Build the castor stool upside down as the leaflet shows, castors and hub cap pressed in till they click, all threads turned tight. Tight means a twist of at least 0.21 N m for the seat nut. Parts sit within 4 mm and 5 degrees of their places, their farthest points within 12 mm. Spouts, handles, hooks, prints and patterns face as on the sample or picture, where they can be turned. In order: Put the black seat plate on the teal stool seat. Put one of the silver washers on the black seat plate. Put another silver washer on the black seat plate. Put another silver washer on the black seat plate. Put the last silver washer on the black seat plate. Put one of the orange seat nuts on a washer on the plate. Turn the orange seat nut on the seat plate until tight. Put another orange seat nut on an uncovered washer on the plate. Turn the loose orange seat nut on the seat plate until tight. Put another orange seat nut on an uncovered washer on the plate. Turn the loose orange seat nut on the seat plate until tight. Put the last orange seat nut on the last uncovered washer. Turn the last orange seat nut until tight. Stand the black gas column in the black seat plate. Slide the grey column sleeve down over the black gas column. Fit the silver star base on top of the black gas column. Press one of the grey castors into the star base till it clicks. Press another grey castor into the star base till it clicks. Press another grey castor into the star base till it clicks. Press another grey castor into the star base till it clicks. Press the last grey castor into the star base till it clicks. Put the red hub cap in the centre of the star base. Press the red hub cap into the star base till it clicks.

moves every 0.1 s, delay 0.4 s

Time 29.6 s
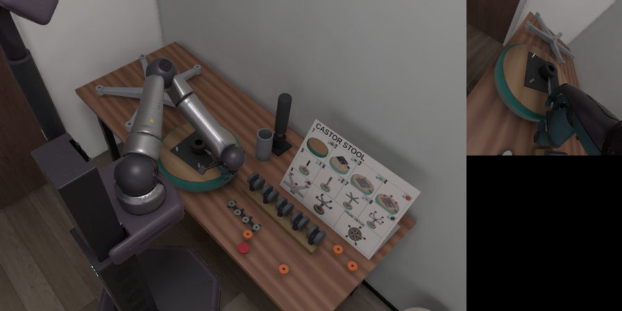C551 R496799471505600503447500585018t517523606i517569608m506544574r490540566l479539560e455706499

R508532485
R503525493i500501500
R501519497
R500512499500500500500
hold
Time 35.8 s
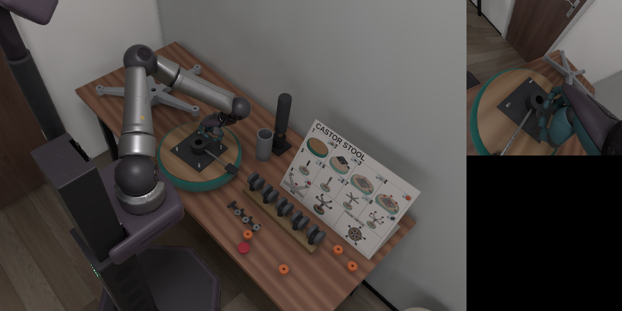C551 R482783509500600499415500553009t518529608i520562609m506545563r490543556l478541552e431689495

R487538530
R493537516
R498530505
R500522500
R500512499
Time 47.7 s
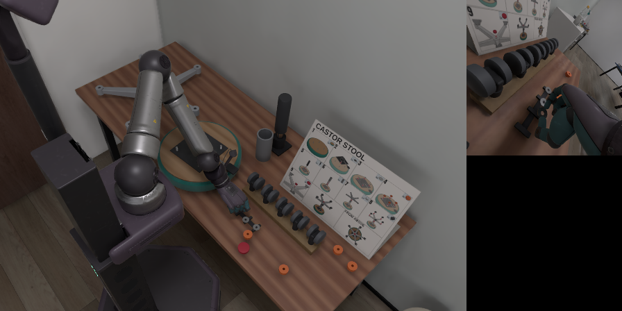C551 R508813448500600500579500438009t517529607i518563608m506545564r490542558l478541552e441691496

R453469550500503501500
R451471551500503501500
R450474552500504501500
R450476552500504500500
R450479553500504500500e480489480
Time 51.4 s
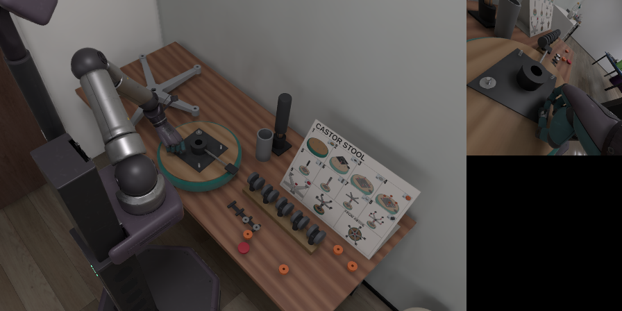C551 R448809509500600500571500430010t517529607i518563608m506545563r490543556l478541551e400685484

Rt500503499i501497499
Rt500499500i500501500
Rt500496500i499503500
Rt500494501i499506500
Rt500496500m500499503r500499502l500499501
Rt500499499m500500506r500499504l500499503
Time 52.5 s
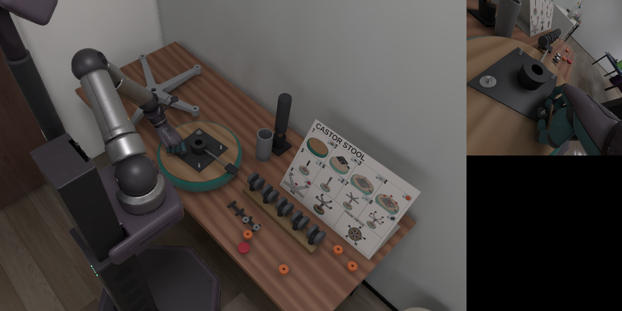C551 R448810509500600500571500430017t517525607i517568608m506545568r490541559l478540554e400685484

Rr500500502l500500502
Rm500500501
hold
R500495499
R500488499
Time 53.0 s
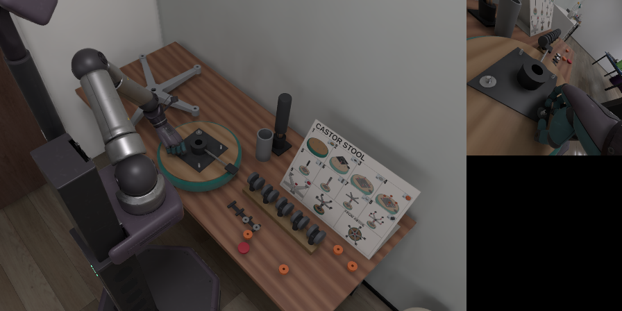C551 R448810509500600500571500430016t517525606i517569608m506543574r490541566l478539559e400685484

R503482496
R508480491
R516481482
R526483471500499500500
R536485460
R544487451500499500500
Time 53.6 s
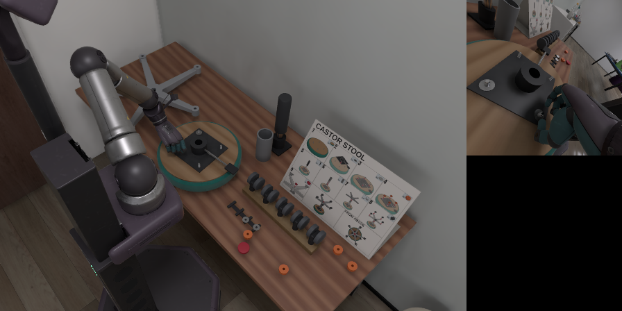C551 R450804507500600500571500430016t517525606i517569608m506543574r490541566l478539559e401681482

R549489446500499500500
R552490443500498500500
R552492442500497500500
R552493441500497500500
R552494442500496499500
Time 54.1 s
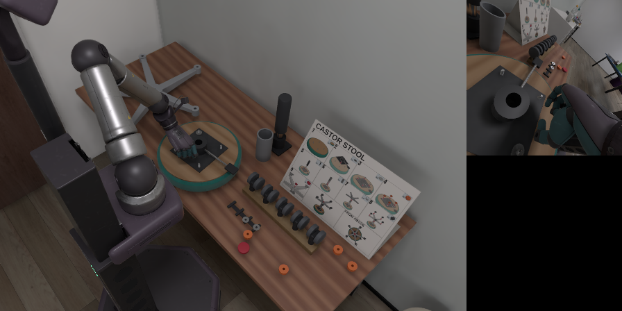C551 R467798490500600501573501431016t517525606i517569608m506543574r490541566l478539559e407672478

R552496442499496499500
R552499442499496499500
R552503441500497500500
R552509442500498500500
R550517444500498500500
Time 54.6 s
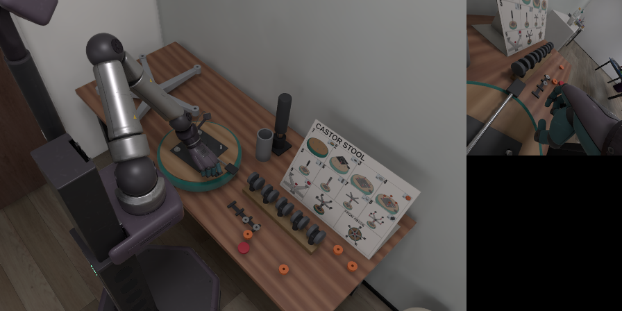C551 R488796468500600501576501435016t517525606i517569608m506543574r490541566l478539559e419669481

R544527450
R535537460500499499500
R524541473
R513538484e524553519
R505531492
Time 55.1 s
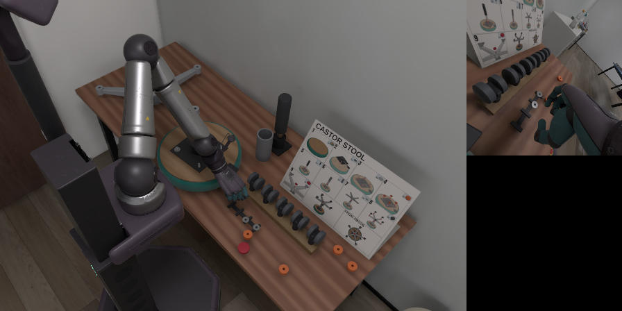C551 R512803443499600500578501438016t517525606i517569608m506543574r490541566l478539559e445678489

R501524496
R500517499
R500509499
hold
hold
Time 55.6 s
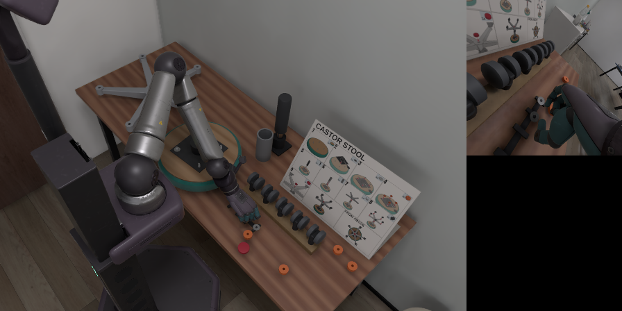C551 R517816438500600500579500438016t517525606i517569608m506543574r490541566l478539559e456699497

hold
R500506499
R500512499
R500516499
R500516499
R500511499
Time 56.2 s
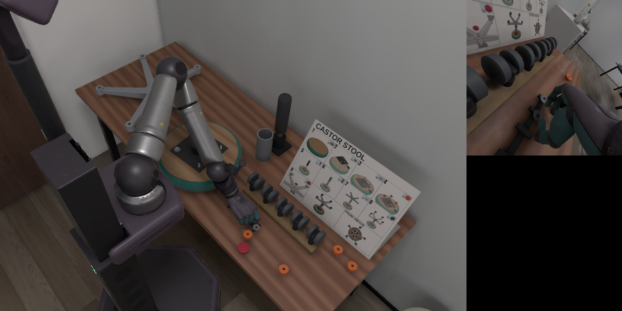C551 R517819438500600500578500438016t517525606i517569608m506543574r490541566l478539559e457702498

hold
hold
hold
Rt500505500i500494500
hold
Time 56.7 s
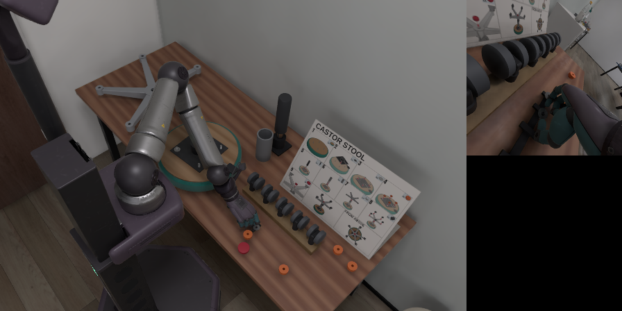C551 R517825438500600500578500438016t517525606i517569608m506543574r490541566l478539559e457708499

Ri501494500
Ri501494499
Rt500499499i500497498m500500499
Rt500502498i500496497m500500497r500500497l500500498
R500499499i500498498l501500497
R500495499t501505498i501496499m500500497
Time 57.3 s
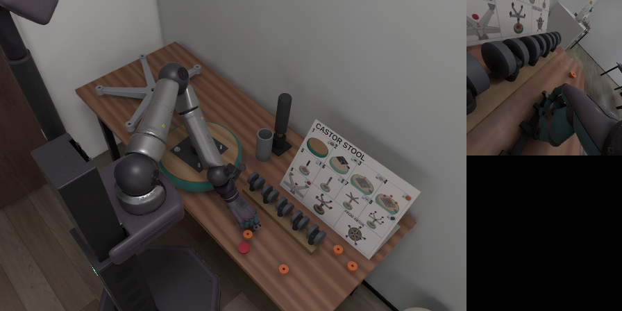C551 R517825438500600500578500438010t517529607i518564609m506543574r490541566l478539559e457708499

R500490499m500500497r500500497l501501498
R500486499t500503499m500500497l500500498
R500484499m500500497r500500497l500500498
Rm500500497r500500497l500500498
R500494499
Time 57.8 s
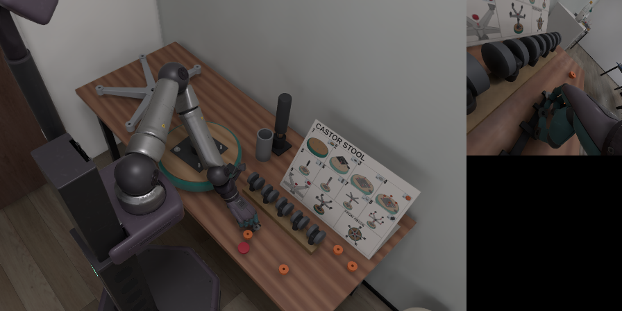C551 R517823438500600500578500438009t518529606i518563609m506543570r490541562l479539556e457707499

Rm500500497r499501498l500501498
hold
hold
R499492500500497500500t499504498i501493497m500501500r500501499l500501500
R499484503500493500500t499508496i501490495
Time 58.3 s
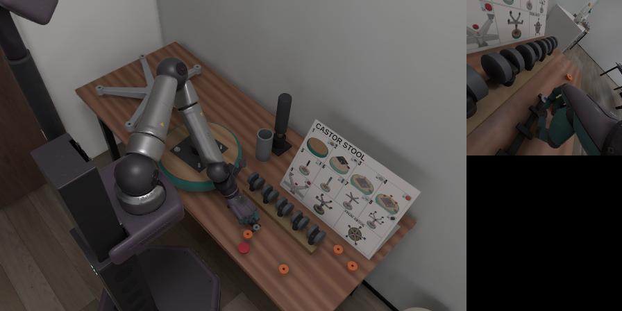C551 R517819438500600500578500438009t518529607i518563609m506544566r490541559l479540553e457702498

R496473512500485500500t500510495i502488494m500501499r500501499l500501500
R493467523500478500500r500501499l500500499
R488464539500469500500t500512495i502487494e449473497
R485465551500462500500m500500499r500501499e441475495
R482468560501456500500e440480493
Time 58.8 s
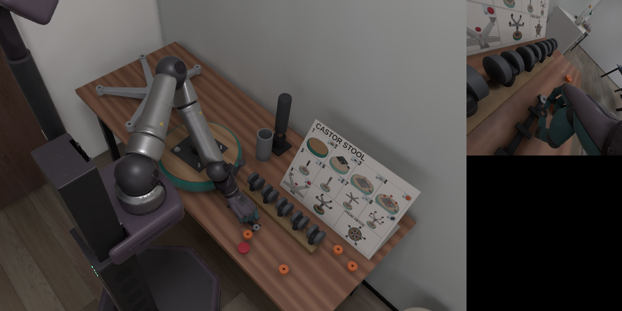C551 R517816439500600500581500442009t518529607i518562608m506544565r490542557l478541552e454698497

R481472562501452500500e448484491
R481477562501450500500e459488492
R482480561500450500500e470490492
R482482562500450500500e479491492
R482484563501450500500e487491493
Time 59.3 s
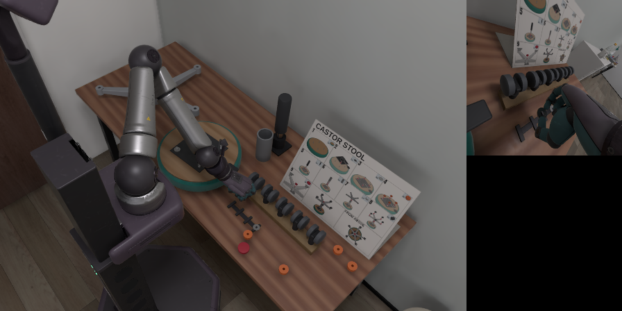C551 R511802458500600500599500490009t518529608i518562609m506545563r490543556l478541551e431688495

R481487566501450500500e492491495
R480489568501452501500e498493496
R481496566501456501500e501499501
R482504560501462501500e504508505
R487515544501470500500
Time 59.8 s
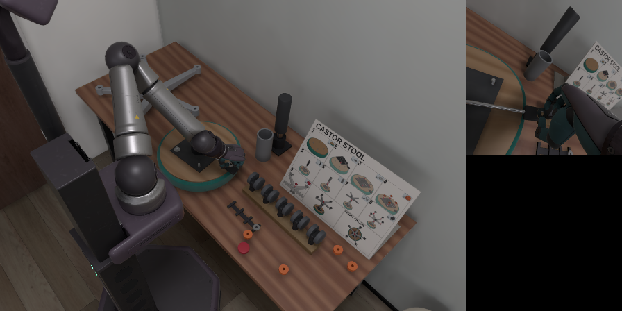C551 R503794485500600499580500560009t518529608i518562609m506545563r490543556l478541551e422683491

R492522528501477500500
R496523513501486500500
R498520505
R499512500
hold
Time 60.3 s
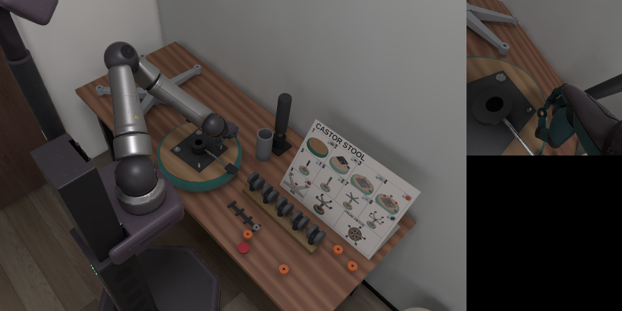C551 R494796511500600499531501595009t518529608i518562609m506545563r490543556l478541551e423687493

hold
hold
R501505499
R501510499
R500512499
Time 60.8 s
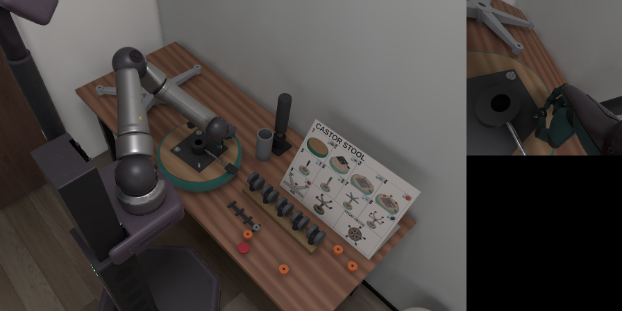C551 R494801513500600500525500597009t518529608i518562609m506545563r490543556l478541551e426692496

R500511499
R500509499e499511504
R500507499
hold
Rt500512493l500501500
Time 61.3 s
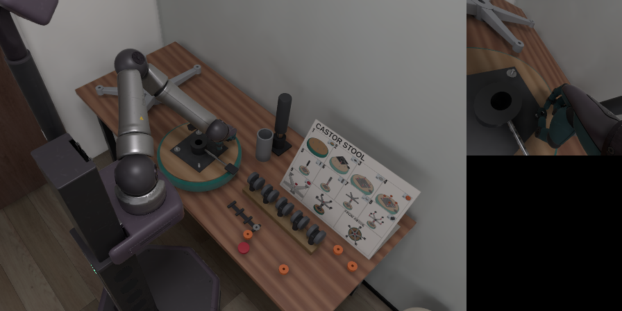C551 R494805513500600500525500597009t518529608i518562609m506545563r490543556l478541551e427695497

hold
hold
hold
hold
R499499499
